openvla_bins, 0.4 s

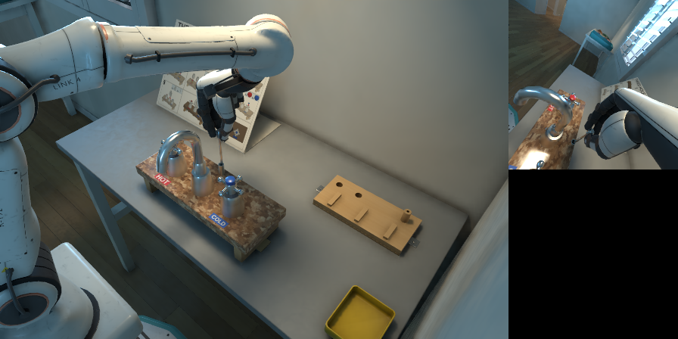R -80 -90 882, 0 72 70, -63 -54 56, 4, tips 21 54 176, 34 80 178, 9 77 178, -14 61 80, -32 59 72. Base. Camera 777, -1 -71 -70

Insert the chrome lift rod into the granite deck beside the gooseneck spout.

128 133 134 128 128 128 0 128 128 128 128 128 128 128 128 128 128 128 128 128 128 128 128 128 128
